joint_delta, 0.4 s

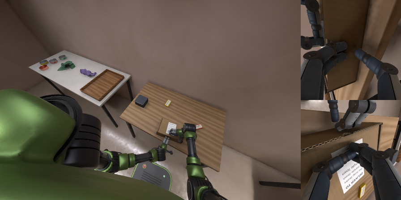R joints -14 2 82 2 -83 -77, 456 -29 91, 0 67 -74, -2 74 67, 0, tips 0 1 142, 12 5 147, -12 6 147. L joints -54 -12 79 -20 -52 61, 399 -10 43, 88 -8 -46, -46 -1 -89, 15, tips 0 16 146, 12 -16 147, -12 -15 147. Torso joints 809. Base. Camera 100 28 1007, 55 23 -80, 39 -92 0

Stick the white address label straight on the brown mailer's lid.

R498492506500499500500t500502499i500495498m500494497 L501501500501500498501t500500500i500500500m500498501
